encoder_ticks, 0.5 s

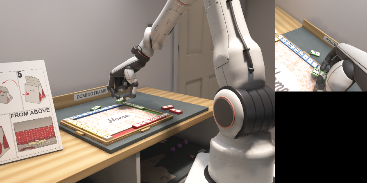R joints 46 18 103 29 48 -73, 552 -331 62, -1 17 -98, 98 -17 -4, 9, tips 25 44 155, 25 85 157, 9 64 89, -14 61 79, -31 60 72. Torso joints 449. Base. Camera 50 648 372, 39 -89 -24, -92 -40 -2
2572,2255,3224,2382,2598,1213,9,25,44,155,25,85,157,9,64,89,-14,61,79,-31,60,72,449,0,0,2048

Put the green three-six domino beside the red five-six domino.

2639,2321,3123,2156,3029,663,0,25,50,152,26,78,154,9,64,89,-14,61,79,-31,60,72,449,0,0,2048
